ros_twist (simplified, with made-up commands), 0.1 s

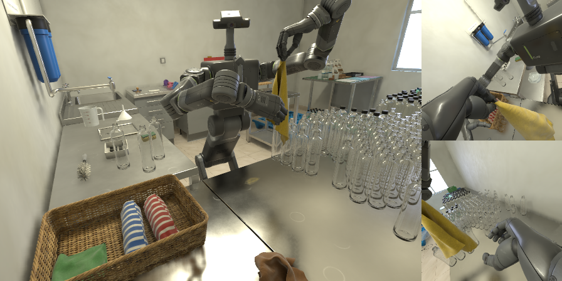R 526 -152 397, -55 56 -62, 72 70 0, 34, tips 15 22 124, 21 71 125, 4 72 125, -13 72 122, -27 74 109. L 419 -11 562, -9 -24 -97, 64 73 -24, 0, tips 13 -46 123, 21 -52 126, 2 -50 127, -12 -47 122, -28 -49 109. Base. Camera 1111 -641 604, -84 38 -38, 43 90 -4

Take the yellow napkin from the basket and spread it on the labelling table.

right_twist: {linear: {x: 0.000, y: 0.000, z: 0.000}, angular: {x: 0.00, y: 0.00, z: 0.00}}
right_gripper: {position: 0.034}
right_thumb: {thumb_x: 0.000, thumb_y: 0.000, thumb_z: 0.000}
right_index: {index_x: 0.000, index_y: 0.000, index_z: 0.000}
right_middle: {middle_x: 0.000, middle_y: 0.000, middle_z: 0.000}
right_ring: {ring_x: 0.000, ring_y: 0.000, ring_z: 0.000}
right_little: {little_x: 0.000, little_y: 0.000, little_z: 0.000}
left_twist: {linear: {x: 0.000, y: 0.000, z: 0.000}, angular: {x: 0.00, y: 0.00, z: 0.00}}
left_gripper: {position: 0.000}
left_thumb: {thumb_x: 0.000, thumb_y: 0.000, thumb_z: 0.000}
left_index: {index_x: 0.000, index_y: 0.000, index_z: 0.000}
left_middle: {middle_x: 0.000, middle_y: 0.000, middle_z: 0.000}
left_ring: {ring_x: 0.000, ring_y: 0.000, ring_z: 0.000}
left_little: {little_x: 0.000, little_y: 0.000, little_z: 0.000}
cmd_vel: {linear: {x: 0.000, y: 0.000}, angular: {z: 0.00}}
